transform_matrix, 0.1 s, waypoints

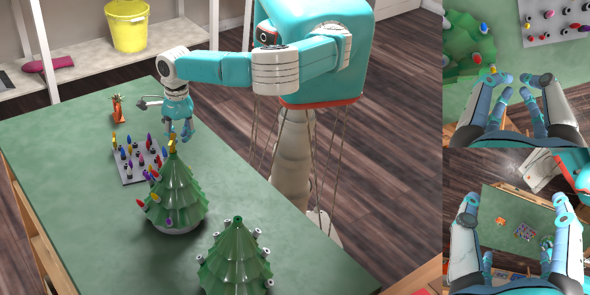R 340 -120 489, 0 0 -100, 1 100 0, 126, tips 0 -73 123, 72 0 123, 0 72 123, -72 0 123. L 431 287 152, -1 1 -100, 70 -72 -1, 20, tips 0 17 123, 16 0 123, 0 -16 123, -16 0 123. Base. Camera 534 1375 970, -15 -77 -62, -98 18 1
right matrix: -1.000 0.011 -0.001 0.340 0.011 1.000 0.001 -0.120 0.001 0.001 -1.000 0.489; gripper: 0.126; thumb: 0.000 -0.073 0.123; index: 0.072 0.000 0.123; middle: 0.000 0.072 0.123; ring: -0.072 0.000 0.123
left matrix: 0.716 0.698 -0.008 0.431 0.698 -0.716 0.006 0.287 -0.002 -0.011 -1.000 0.152; gripper: 0.020; thumb: 0.000 0.017 0.123; index: 0.016 0.000 0.123; middle: 0.000 -0.016 0.123; ring: -0.016 0.000 0.123
base: 0.000 0.000 0.000

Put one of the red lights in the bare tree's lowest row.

right matrix: -1.000 0.002 -0.001 0.340 0.002 1.000 0.000 -0.120 0.001 0.000 -1.000 0.490
left matrix: 0.682 0.731 0.002 0.473 0.731 -0.682 0.004 0.242 0.004 -0.001 -1.000 0.114; thumb: 0.000 0.016 0.123; index: 0.017 0.000 0.123; middle: 0.000 -0.017 0.123; ring: -0.017 0.000 0.123
